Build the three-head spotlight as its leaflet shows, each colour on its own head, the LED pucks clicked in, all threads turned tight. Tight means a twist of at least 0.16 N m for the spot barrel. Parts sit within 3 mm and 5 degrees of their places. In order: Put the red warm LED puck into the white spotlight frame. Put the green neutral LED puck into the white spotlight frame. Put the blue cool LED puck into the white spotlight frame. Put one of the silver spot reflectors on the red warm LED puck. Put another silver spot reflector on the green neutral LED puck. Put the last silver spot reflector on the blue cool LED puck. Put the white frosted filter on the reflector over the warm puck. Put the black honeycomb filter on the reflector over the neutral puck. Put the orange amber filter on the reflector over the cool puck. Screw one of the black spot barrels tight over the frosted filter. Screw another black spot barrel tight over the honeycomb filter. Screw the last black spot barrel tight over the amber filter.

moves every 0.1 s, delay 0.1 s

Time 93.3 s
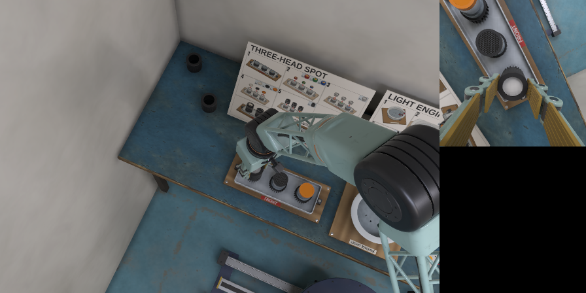C571 R534826344500600500410500457057e573645288

R500502500500542500500
R500502500500542500500
R500502500500541500500
R500502500500541500500
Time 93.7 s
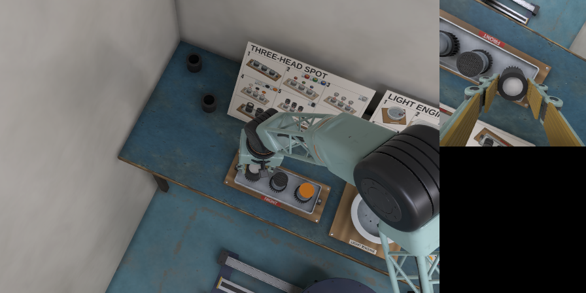C571 R534826344500600500401500516057e572645288

R500502500500541500500
R500502500500542501500
R500502500500542501500
R500502500500542500500
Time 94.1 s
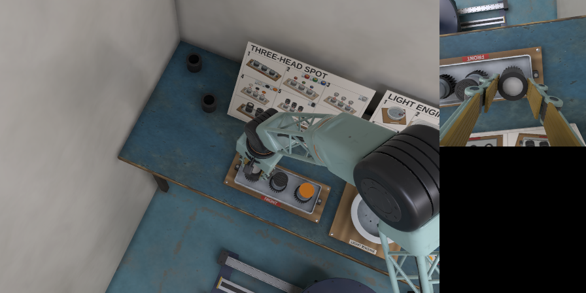C571 R534826344500600500428500569057e573645288

R500502500500541500500
R500502500500541500500
R500502500500542501500
R500502500500542500500
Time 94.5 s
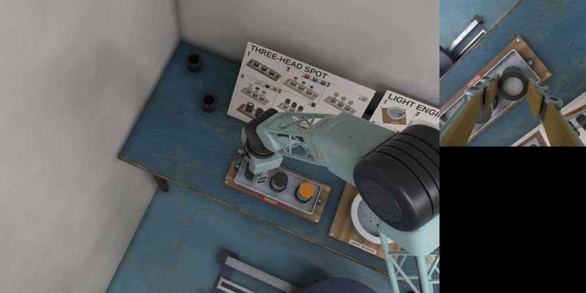C571 R534827344500600500479500598057e572645288

R500501500500542500500
R500501500500542500500
R500502500500542501500
R500502500500538500511
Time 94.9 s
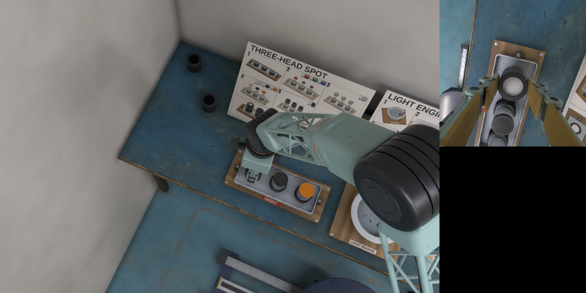C571 R534827344500600500540500592057e572645288

R500502500500524500500
R500502500500509500500
hold
R500500500500497500500
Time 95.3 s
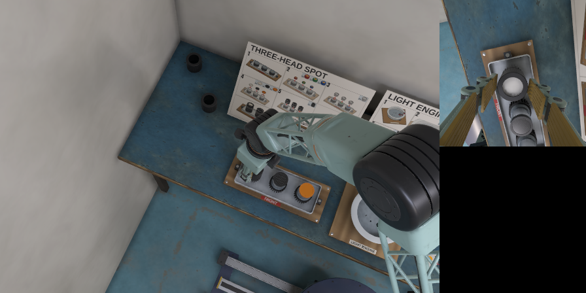C571 R534827344500600500570500571068e572645288

R500499500500482500500
R500498500500467500500
R500498500500459500500
R500499500500457500500
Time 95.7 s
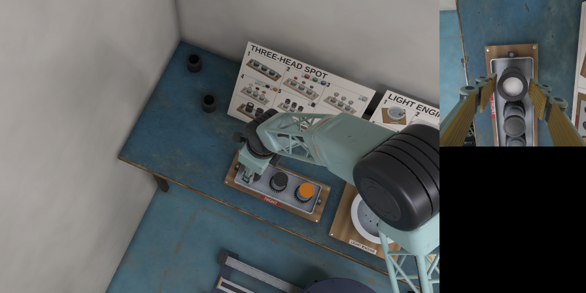C571 R534827344500600500551500586068e572645288

R500500500500457500500
R500500500500458500500
R500500500500458500500
R500500500500458500500
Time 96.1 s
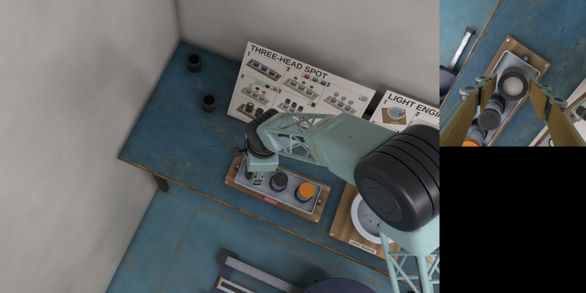C571 R534827344500600500491500600068e573645288

R500500500500457500500
R500500500500458500500
R500500500500458500500
R500501500500458500500
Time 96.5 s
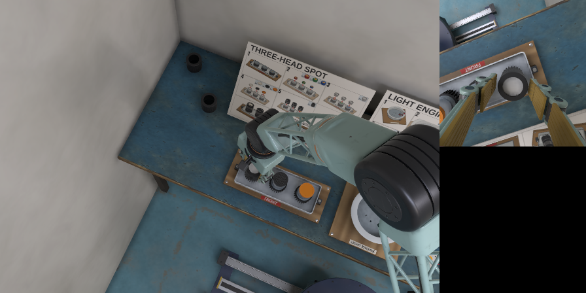C571 R534827344500600500435500576068e573645288

R500501500500457500500
R500500500500457500500
R500499500500458500500
R500500500500458500500
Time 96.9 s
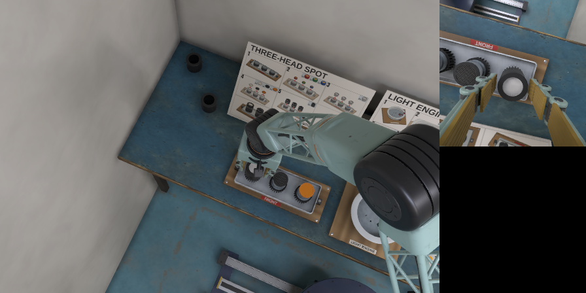C571 R534827344500600500403500523068e573645288

R500500500500458500500
R500500500500458500500
R500500500500458500500
R500501500500458500500
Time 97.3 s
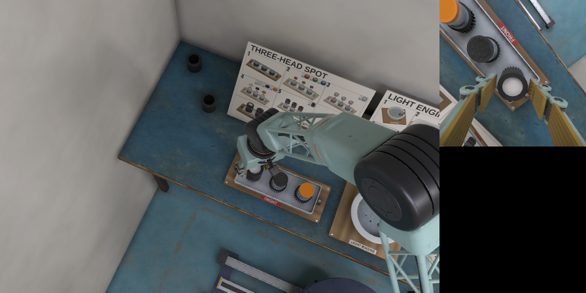C571 R534827344500600500407499462068e573645288

R501500500500458500500
R501500500501458500500
R500500500501458500500
R499500500500468500500
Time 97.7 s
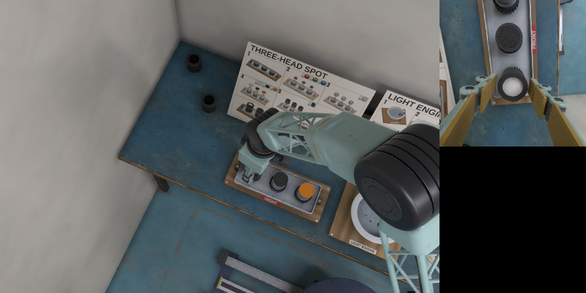C571 R534827344500600500447500415068e573645288

R500500500500485500500
R500500500500497500500
R500500500500501500482
hold
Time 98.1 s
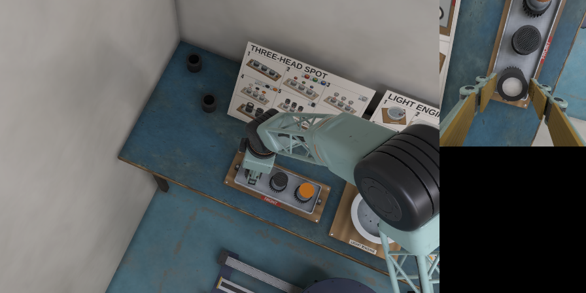C571 R534827344500600500473500404068e573645288

hold
R500500500500500500500
hold
hold
R500500500500517500500
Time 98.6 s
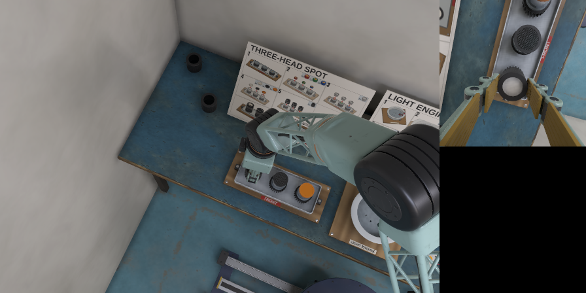C571 R534827344500600500473500404057e573645288

R500500500500534500500
R500500500500543500500
R500500500500543500500
R500500500500542500500
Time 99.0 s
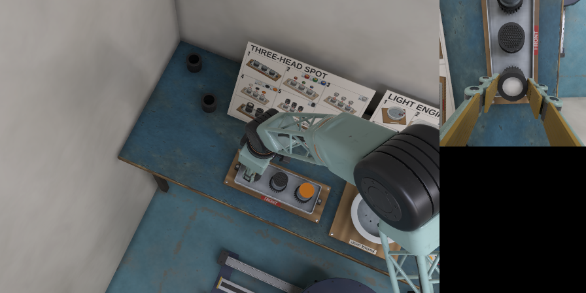C571 R534827344500600500438500422057e573645288

R500500500500542500500
R500500500500542500500
R500500500500542500500
R500500500500543500500
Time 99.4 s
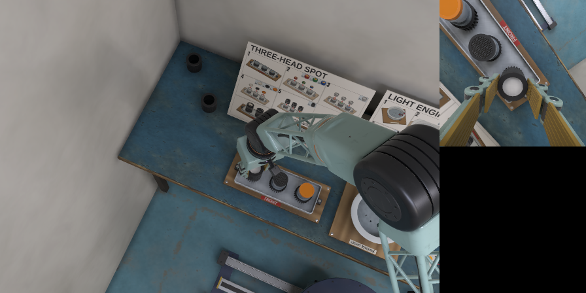C571 R534827344500600500404500472057e573645288

R500500500500543500500
R500500500500542500500
R500500500500542500500
R500500500500542500500
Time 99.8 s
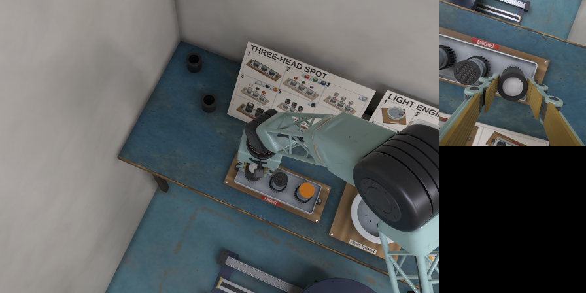C571 R534827344500600500406500534057e572645288

R500500500500542500500
R500500500500542500500
R500500500500543501500
R500500500500543501500
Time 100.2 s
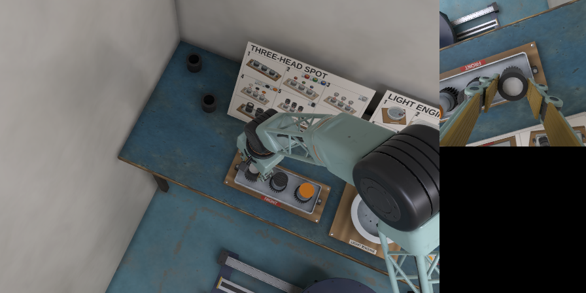C571 R534827344500600500443500582057e572645288

R500500500500542500500
R500501500500542500500
R500501500500542500500
R500501500500542501500
